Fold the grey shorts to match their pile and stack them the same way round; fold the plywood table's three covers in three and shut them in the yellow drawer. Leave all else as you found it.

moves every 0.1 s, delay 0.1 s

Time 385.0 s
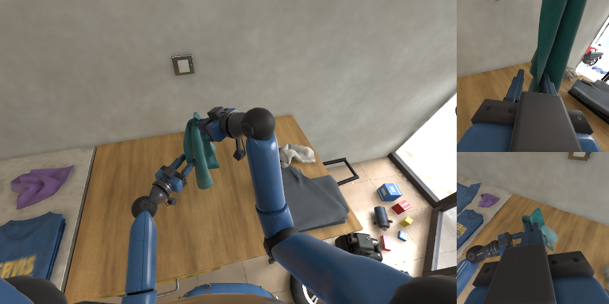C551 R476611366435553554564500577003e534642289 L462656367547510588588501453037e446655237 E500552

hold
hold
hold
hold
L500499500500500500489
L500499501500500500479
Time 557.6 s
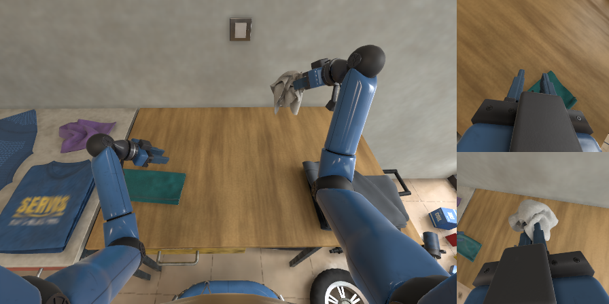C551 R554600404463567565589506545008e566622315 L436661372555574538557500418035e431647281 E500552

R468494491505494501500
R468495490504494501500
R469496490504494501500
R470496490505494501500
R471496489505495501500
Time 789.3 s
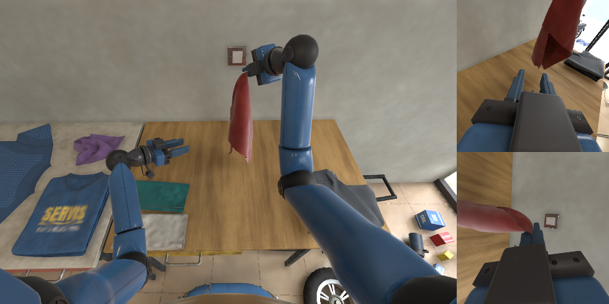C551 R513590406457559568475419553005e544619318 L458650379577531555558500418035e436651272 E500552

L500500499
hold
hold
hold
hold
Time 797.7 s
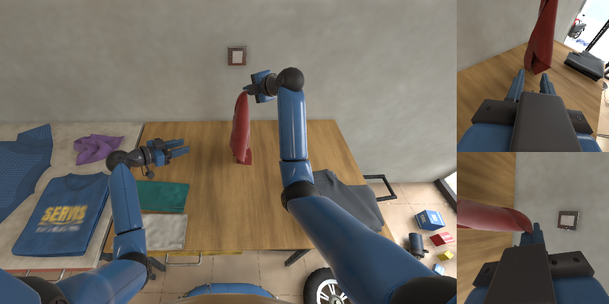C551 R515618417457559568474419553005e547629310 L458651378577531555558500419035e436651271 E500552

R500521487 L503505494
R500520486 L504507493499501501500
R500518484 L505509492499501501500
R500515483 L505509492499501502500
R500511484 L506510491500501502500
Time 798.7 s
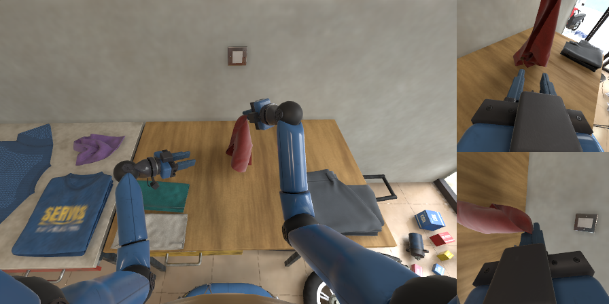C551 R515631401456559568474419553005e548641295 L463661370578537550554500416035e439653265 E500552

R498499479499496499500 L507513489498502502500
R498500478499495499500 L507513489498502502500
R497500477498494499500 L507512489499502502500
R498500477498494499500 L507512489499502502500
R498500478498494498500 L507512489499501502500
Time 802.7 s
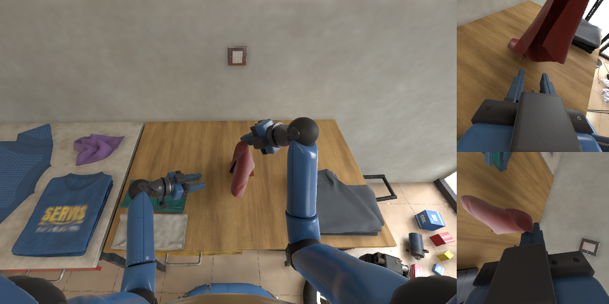C551 R512631369444567549455426550005e549647283 L473678355578547542548500412035e443655252 E500552

R498497501500499500500
R496493504500498500500 L500499500
R493488507500496501500 L499499500500501500500
R490483509500495501500 L499498500
R488479512500493501500 L499498501500501500500
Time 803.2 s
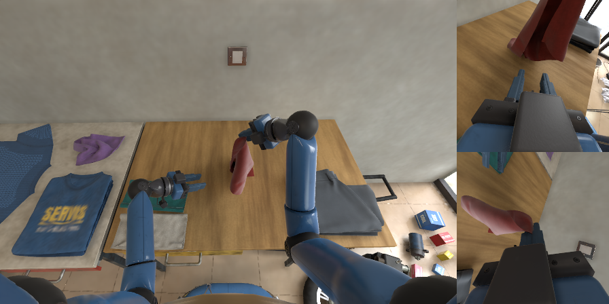C551 R509626372441566546453425547005e548644289 L473677355578547541547500412035e443655253 E500552

R487477514499492502500 L498498501500502500500
R485475515499492502500 L498498501500503499500
R484474515500491502500 L498497500500503499500
R485474515500490502500 L498497500500502500500
R486475515500490502500 L498497500500503500500
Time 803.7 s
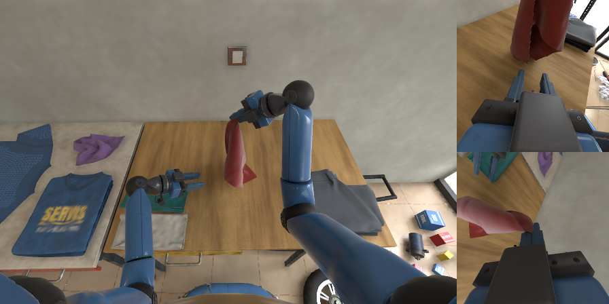C551 R501614380433565536449424540005e547635302 L472676355580546538543499410035e442655255 E500552

R487478513500490503500 L498497500501504499500
R488482511500490503500 L498497501501503499500
R490487509500490502500 L498497501500503499500
R492491506499491502500 L498497500500504499500
R495497503499491502500 L498497500500504499500
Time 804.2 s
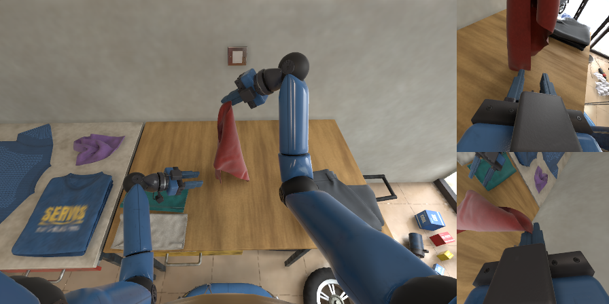C551 R494604386424562520445422530005e545622316 L471675356584544532536499407035e441654259 E500552

R497503502500490502500 L498497501500504499500
R497507502500490503500 L499497500500504499500
R497510501500489503500 L499497500501504500500
R497512501500489502500 L499498501501504500500
R498513501499489502500 L498498501500504499500
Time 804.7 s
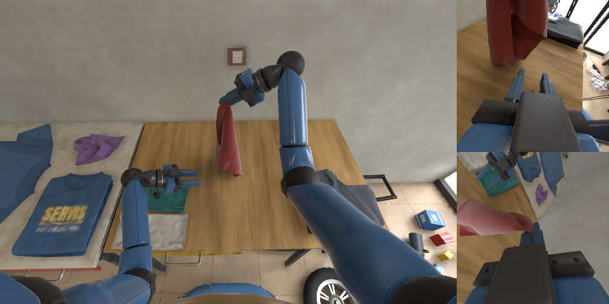C551 R492609388419558503443420519005e546618319 L470673356586543526529500404035e440653264 E500552

R498514500499490502500 L498498500500503499500
R498514500500492501500 L499498500500503499500
R499512500500494501500 L500499499500504499500
R500511500500496501500 L500499500500504499500
R503510499 L501499501500503499500
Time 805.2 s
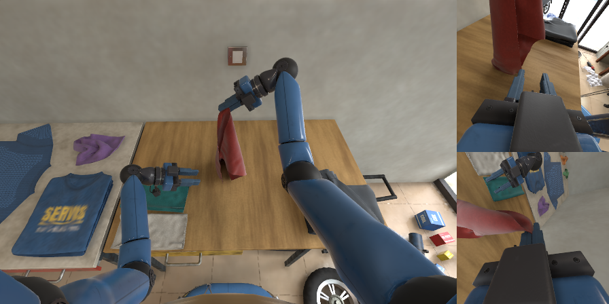C551 R491616388418556491443418511005e546616321 L469673356589541520522499403035e438652268 E500552

R505508497 L502500501500503500500
R509508494 L504500501501504500500
R513509492 L505499501501504499500
R516508491 L507499502500504499500
R518508489500499500500 L508500503500505499500
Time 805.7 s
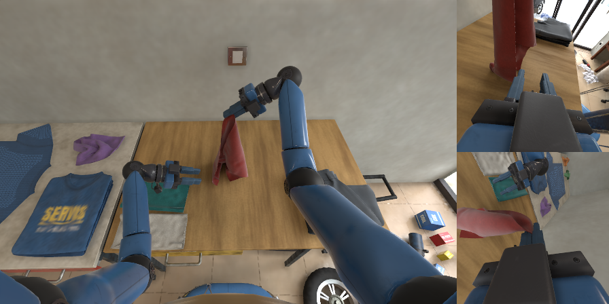C551 R496621385418556491443418511005e548620318 L471673357590540515516500401035e438651271 E500552

R519507488 L508500503500505499500
R519507488 L508499504500504499500
R519506489 L508500503500503499500
R519506489 L507499503501503499500
R517505490 L506499503501503499500
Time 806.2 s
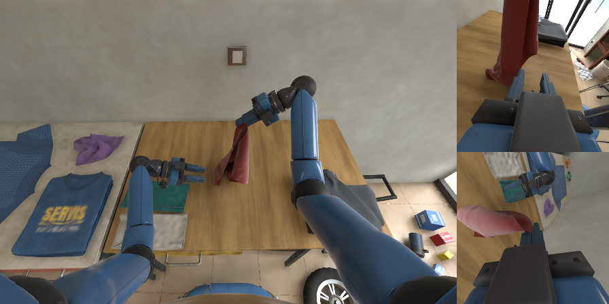C551 R507625379418556491443418511005e553626313 L476673359592538507508500400035e438650276 E500552

R514504492 L505500502500503500500
R509503494 L504500501
R505502496 L503499501500501500500
R502500498
hold
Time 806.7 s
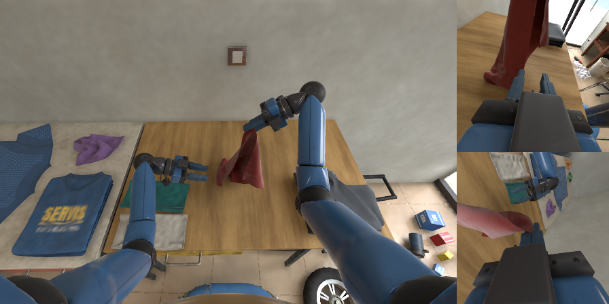C551 R513627376418556491443418511005e556629310 L478672360593538504504500400035e438648279 E500552

hold
hold
R500500500
L500500500
hold
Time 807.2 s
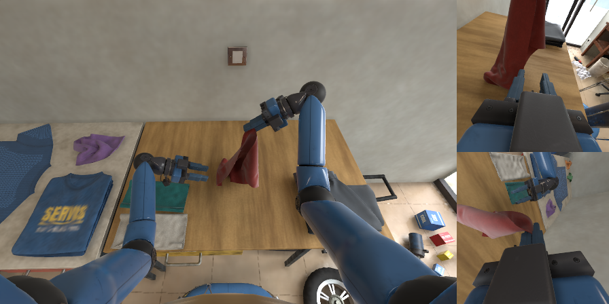C551 R513627376418556491443418511005e557629310 L478673360593538504504500400035e438648279 E500552

hold
hold
hold
hold
hold
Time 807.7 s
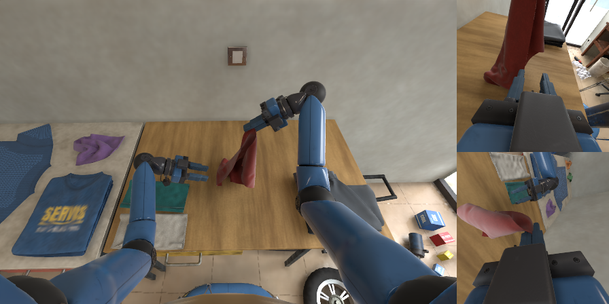C551 R513627376418556491443418511005e557629310 L478673360593538504504500400035e438648279 E500552

hold
hold
hold
hold
hold
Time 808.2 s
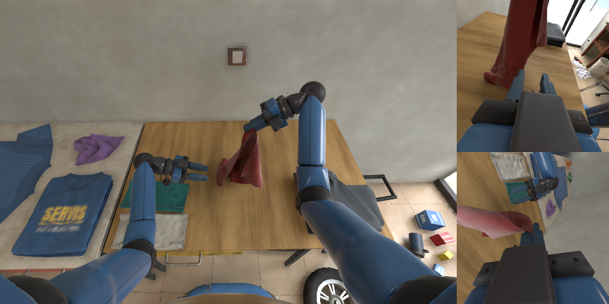C551 R513627376418556491443418511005e557629310 L478673360593538504504500400035e438648279 E500552

hold
hold
hold
hold
hold
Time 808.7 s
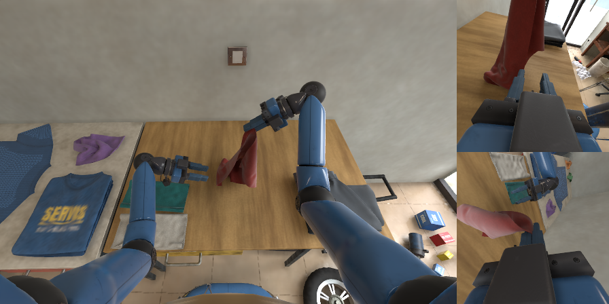C551 R513627376418556491443418511005e557629310 L478673360593538504504500400035e438648279 E500552

hold
hold
hold
hold
hold
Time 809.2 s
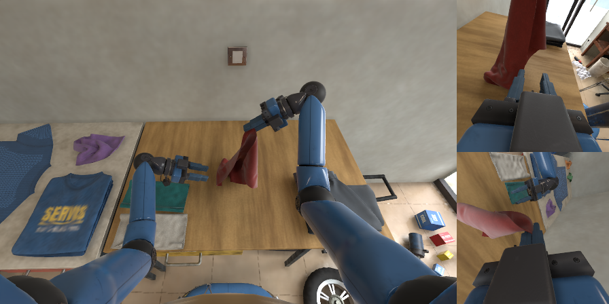C551 R513627376418556491443418511005e557629310 L478673360593538504504500400035e438648279 E500552

hold
hold
hold
hold
hold
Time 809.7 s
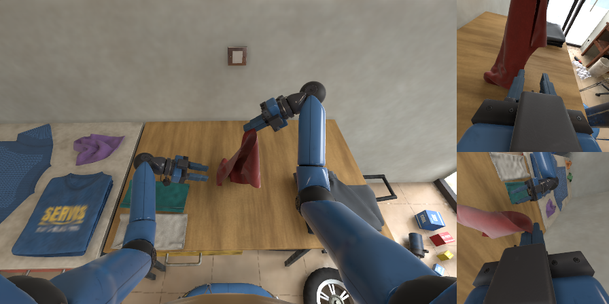C551 R513627376418556491443418511005e557629310 L478673360593538504504500400035e438648279 E500552

hold
hold
hold
hold
hold
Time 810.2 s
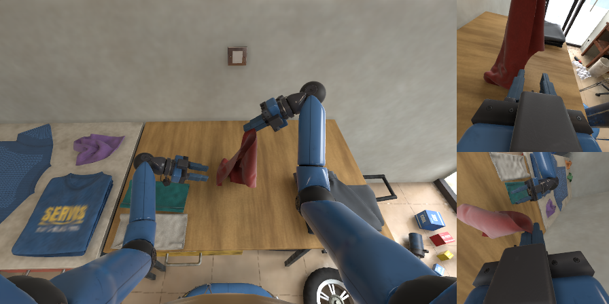C551 R513627376418556491443418511005e557629310 L478673360593538504504500400035e438648279 E500552

hold
hold
hold
hold
hold
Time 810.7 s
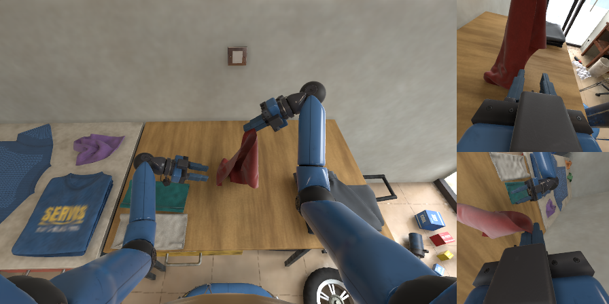C551 R513627376418556491443418511005e557629310 L478673360593538504504500400035e438648279 E500552

hold
hold
hold
hold
hold
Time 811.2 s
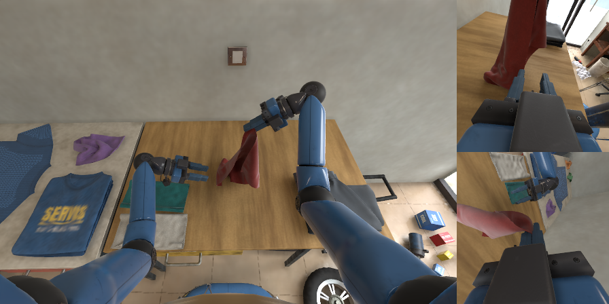C551 R513627376418556491443418511005e557629310 L478673360593538504504500400035e438648279 E500552

hold
hold
hold
hold
hold
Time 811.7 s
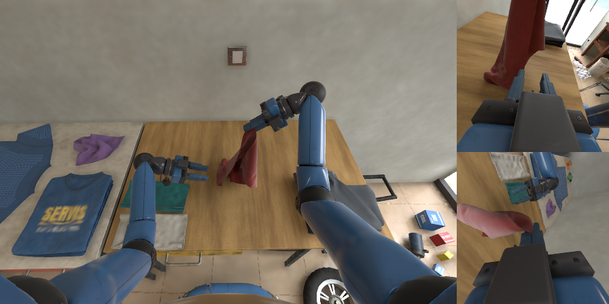C551 R513627376418556491443418511005e557629310 L478673360593538504504500400035e438648279 E500552

hold
hold
hold
hold
hold
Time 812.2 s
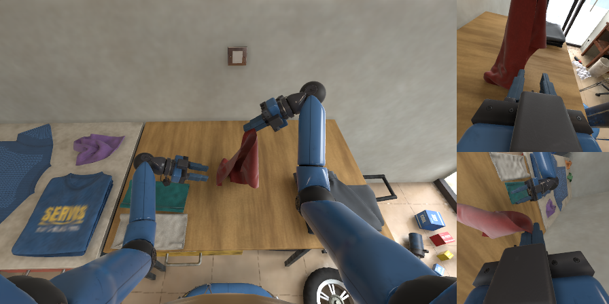C551 R513627376418556491443418511005e557629310 L478673360593538504504500400035e438648279 E500552

hold
hold
hold
hold
hold
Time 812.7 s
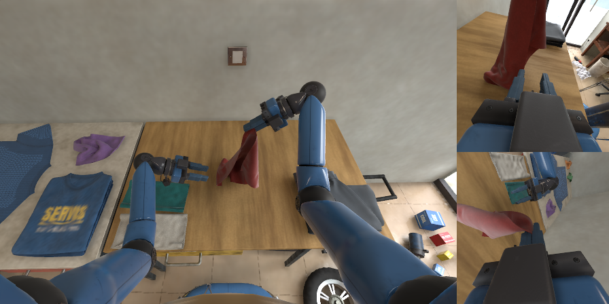C551 R513627376418556491443418511005e557629310 L478673360593538504504500400035e438648279 E500552

hold
hold
hold
hold
hold
hold
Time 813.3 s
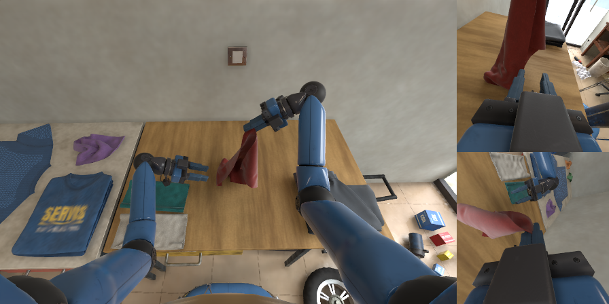C551 R513627376418556491443418511005e557629310 L478673360593538504504500400035e438648279 E500552

hold
hold
hold
hold
hold
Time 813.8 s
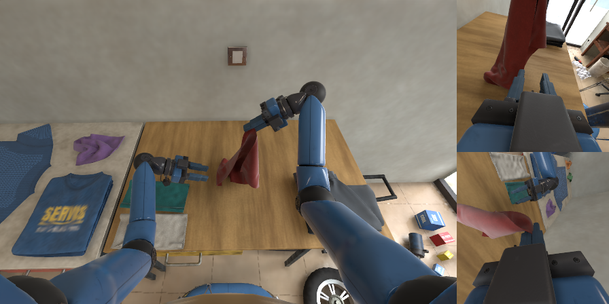C551 R513627376418556491443418511005e557629310 L478673360593538504504500400035e438648279 E500552

hold
hold
hold
hold
hold
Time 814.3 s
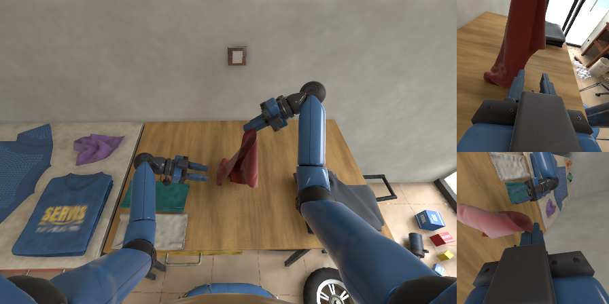C551 R513627376418556491443418511005e557629310 L478673360593538504504500400035e438648279 E500552

hold
hold
hold
hold
hold
hold
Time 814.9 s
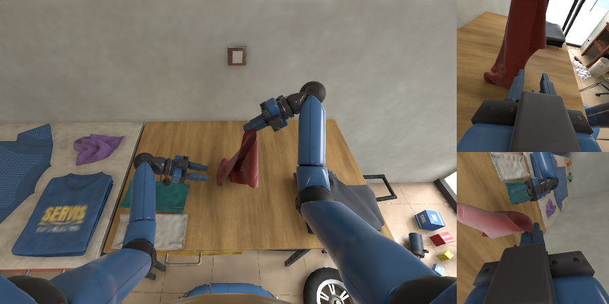C551 R513627376418556491443418511005e557629310 L478673360593538504504500400035e438648279 E500552

hold
hold
hold
hold
hold
hold
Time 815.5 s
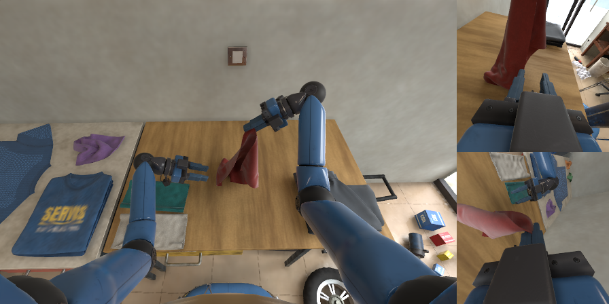C551 R513627376418556491443418511005e557629310 L478673360593538504504500400035e438648279 E500552

hold
hold
hold
hold
hold
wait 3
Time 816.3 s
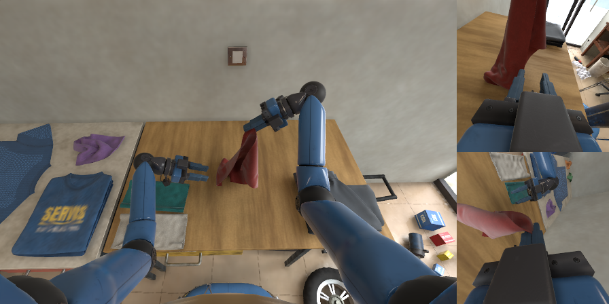C551 R513627376418556491443418511005e557629310 L478673360593538504504500400035e438648279 E500552

hold
hold
hold
hold
hold
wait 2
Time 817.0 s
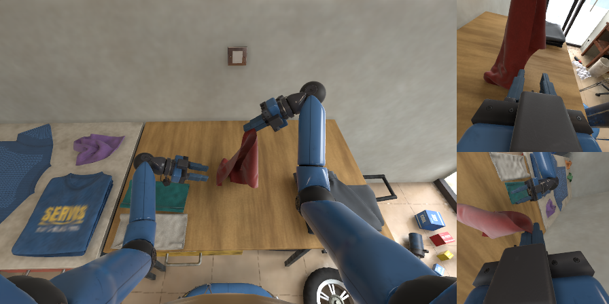C551 R513627376418556491443418511005e557629310 L478673360593538504504500400035e438648279 E500552

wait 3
B499500500
B490500500
B475500500
B462500500
B457499500
B461499500
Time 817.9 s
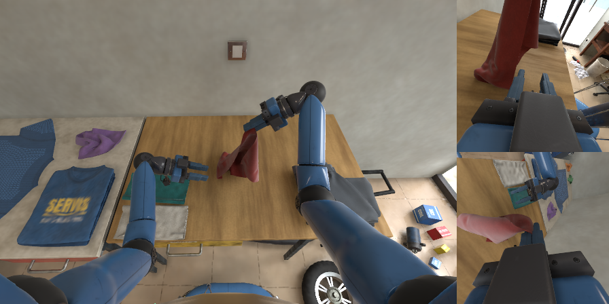C552 R513627375418556490443418511005e557629310 L478673359593538504504499400035e438648280 E500552

B474500500
hold
hold
hold
hold
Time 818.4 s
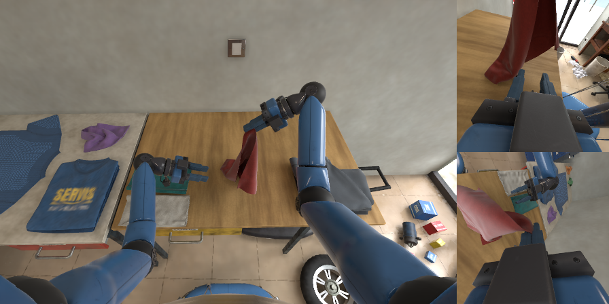C552 R513627375418556490443418511005e557629308 L478673359593538504504499400035e438648277 E500552

hold
hold
hold
hold
hold
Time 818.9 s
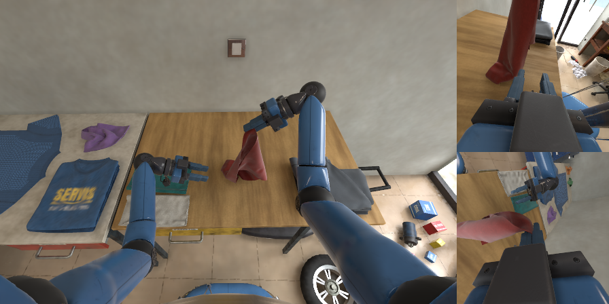C551 R513626376418556491443418510005e556629311 L478672361593538504504500400035e438649281 E500552

hold
B500500500
hold
hold
hold
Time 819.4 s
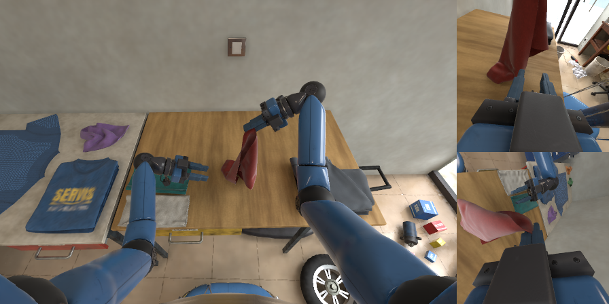C551 R513626376418556491443418511005e556629310 L478673360593538504504500400035e438648280 E500552

hold
hold
hold
hold
hold
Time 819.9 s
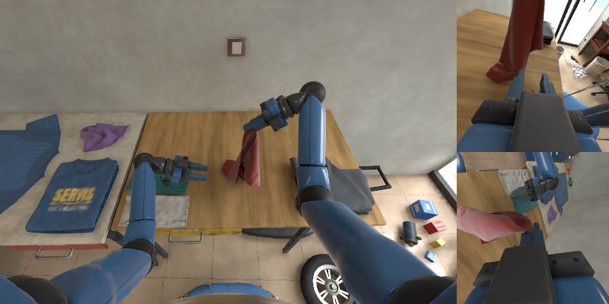C551 R513627376418556490443418511005e556629309 L478673360593538504504500400035e438648279 E500552

hold
hold
hold
hold
hold
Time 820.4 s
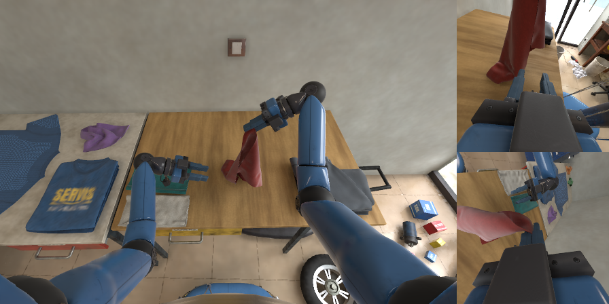C551 R513627376418556491443418511005e557629310 L478673360593538504504500400035e438648279 E500552

hold
hold
hold
hold
hold
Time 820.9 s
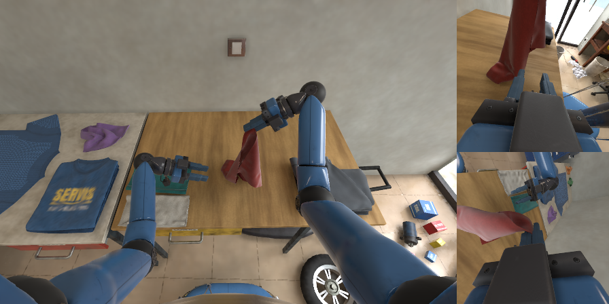C551 R513627376418556491443418511005e557629310 L478673360593538504504500400035e438648279 E500552

hold
hold
hold
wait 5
R500500497500501500500 L501500499500501500500
R500499495 L502500498500502500500
